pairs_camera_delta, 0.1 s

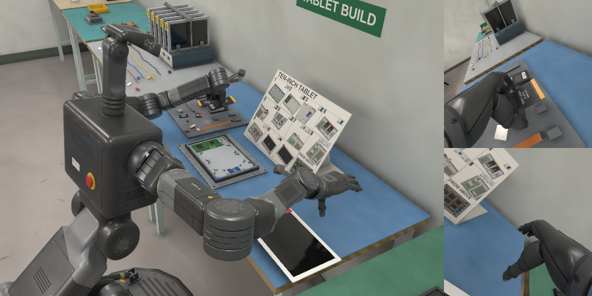R 326 146 1196, 36 65 67, 72 -65 24, 96, tips 15 -12 123, 21 106 124, 4 106 125, -13 107 122, -28 104 102. L -1 -188 1783, 19 71 68, 39 58 -71, 29, tips 17 -16 107, 16 -78 108, 6 -44 66, -10 -42 58, -21 -41 53. Base. Camera 878, 1 -84 -55

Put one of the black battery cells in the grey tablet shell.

R: position x=+0 y=+0 z=+0 thumb thumb_x=+0 thumb_y=+0 thumb_z=+0 | L: position x=+18 y=+14 z=-42 rotation rx=+4.0 ry=+3.5 rz=-7.2 grip=-15 thumb thumb_x=+0 thumb_y=-4 thumb_z=-1 index index_x=+1 index_y=+4 index_z=-1 middle middle_x=+0 middle_y=+0 middle_z=+0 ring ring_x=+0 ring_y=+0 ring_z=+0 little little_x=+1 little_y=+0 little_z=+0
